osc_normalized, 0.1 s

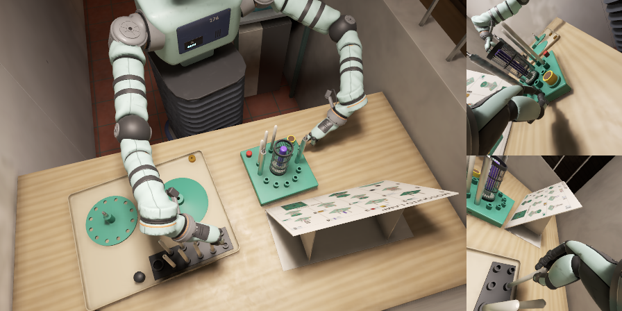R 702 -285 160, 0 -1 -100, 64 77 -1, 3, tips 13 31 104, 20 47 105, 5 47 105. L 550 181 36, 0 -3 -100, -19 98 -3, 0, tips 28 -65 80, 24 -92 102, 5 -34 54. Base. Camera 905 -325 1000, -41 22 -89, 49 87 -1

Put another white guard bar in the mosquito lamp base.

[-0.006, 0.010, 0.116, 0.001, 0.001, -0.007, 1.00, 0.000, 0.000, 0.000, 0.000, 0.000, 0.000, 0.000, 0.001, 0.006, 0.000, 0.000, 0.000, 0.000, 0.000, 0.000, 1.00, 0.000, 0.000, 0.000, 0.000, 0.000, 0.000, 0.000, 0.000, 0.000, 0.000, 0.000, 0.000]
